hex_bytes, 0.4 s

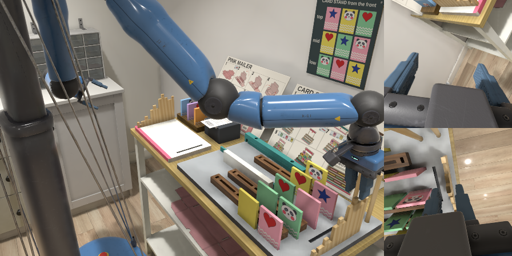R 397 487 644, 15 98 9, 52 0 -85, 26. L -428 536 1416, 86 50 11, -38 77 -52, 94. Base. Camera 666, 0 44 90, 100 1 0

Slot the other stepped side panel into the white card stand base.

7AE802A02800800800B99800800800800800800000800800800
